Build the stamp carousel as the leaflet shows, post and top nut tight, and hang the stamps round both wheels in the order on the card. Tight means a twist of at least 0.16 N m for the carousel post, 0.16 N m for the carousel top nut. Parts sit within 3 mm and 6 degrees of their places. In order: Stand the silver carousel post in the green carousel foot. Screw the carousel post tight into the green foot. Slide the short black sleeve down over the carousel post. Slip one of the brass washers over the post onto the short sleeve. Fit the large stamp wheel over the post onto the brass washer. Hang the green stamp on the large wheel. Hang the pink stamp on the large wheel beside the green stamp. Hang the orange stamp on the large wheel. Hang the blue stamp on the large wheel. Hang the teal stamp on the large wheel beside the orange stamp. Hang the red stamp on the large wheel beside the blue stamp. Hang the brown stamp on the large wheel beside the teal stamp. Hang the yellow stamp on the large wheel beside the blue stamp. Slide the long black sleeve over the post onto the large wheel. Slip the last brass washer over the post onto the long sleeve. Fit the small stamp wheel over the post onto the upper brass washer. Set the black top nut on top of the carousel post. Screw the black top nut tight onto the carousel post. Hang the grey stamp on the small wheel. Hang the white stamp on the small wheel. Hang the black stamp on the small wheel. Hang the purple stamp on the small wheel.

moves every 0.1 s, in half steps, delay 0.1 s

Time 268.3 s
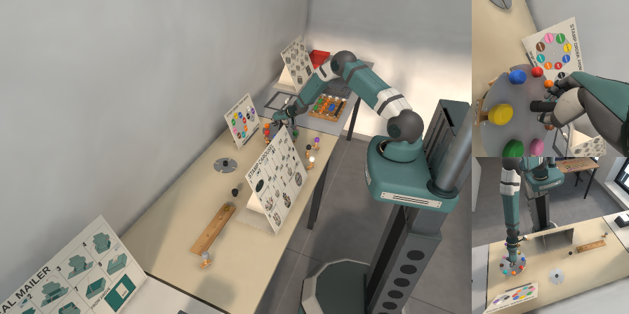C537 R561752652521588542411499546037t515521625i524572625m507573625e604633575

hold
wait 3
R498494496
R496486492500498500500
R493474486
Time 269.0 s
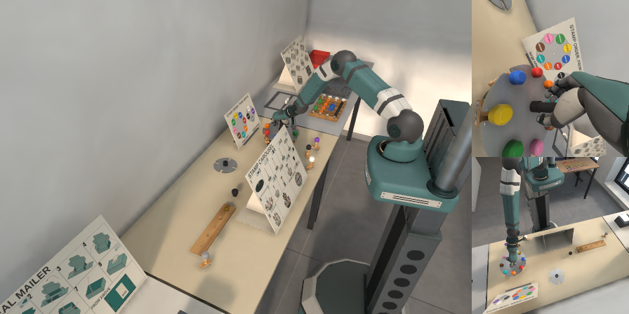C537 R561751652521588543411499546038t515520625i524573625m507573625e603631575

R491464478500496500500
R492448464500496500500
R495434450500494500500
R499422438498494500500
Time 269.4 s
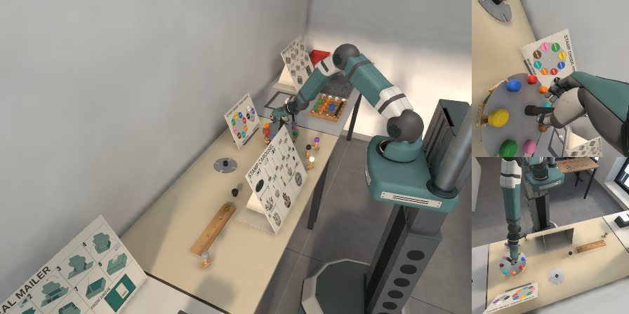C537 R559741645520588544410499543038t515520625i524573625m507573625e604621570

R506418432498494498500
R515424441
R522434455
R527454479498502500500
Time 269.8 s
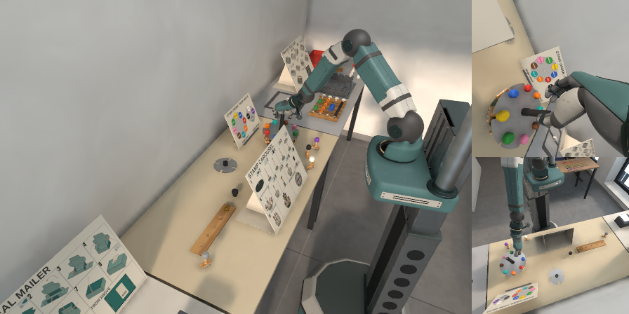C537 R562725633519588544408499540038t515520625i524573625m507573625e608605560

R526474499500504500500
R519492511500504500500
R513498513
R508502508498502500500
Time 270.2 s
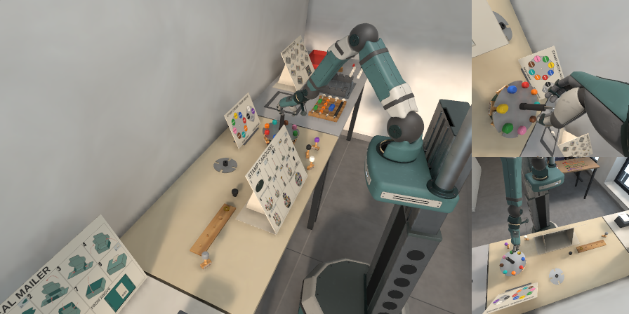C537 R566722634520588544409499542038t515520625i524573625m507573625e611602558

R504500504
hold
hold
B501500500
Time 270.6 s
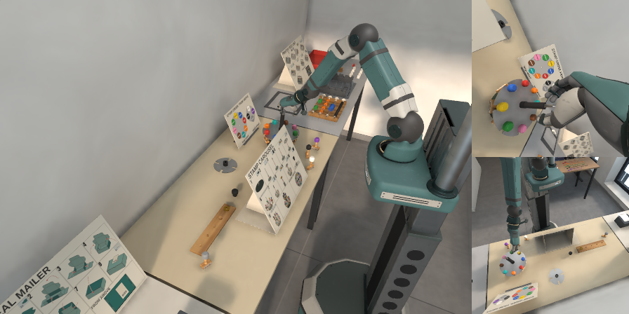C537 R566722634520588543410500543038t515520625i524573625m507573625e611603559

R500500500500500500500 B509500500
B524500500
B540500499
B551500498
